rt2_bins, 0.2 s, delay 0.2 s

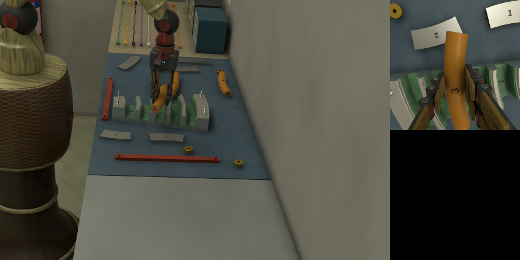R 537 -52 121, 0 1 -100, -99 12 0, 30. Base. Camera 641 -1599 935, 1 86 -51, 99 4 10

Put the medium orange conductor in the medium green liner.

0 128 128 124 128 128 128 214 128 128 128
